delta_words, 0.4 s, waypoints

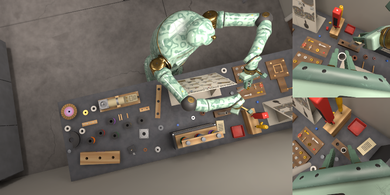R 645 1207 61, 49 85 -22, -41 0 -91, 40. L 674 1122 214, 27 76 -60, -91 0 -41, 19. Base. Camera 1405, 1 99 12, 100 -1 0

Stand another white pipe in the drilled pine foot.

R right 9 down 67 near 8 tipaway 0 L right 0 close 19 B500500500
